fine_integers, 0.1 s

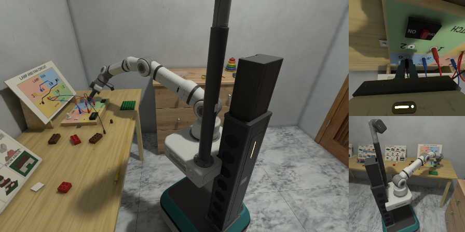R 794 383 52, 19 62 -76, -96 29 0, 10. Base. Camera -446 601 567, 68 -53 -51, -61 -79 0
79436,38349,5212,-14963,20215,5557,957,0,0,0

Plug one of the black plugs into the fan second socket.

79446,38361,3890,-15011,20306,5507,12,-17,3,0
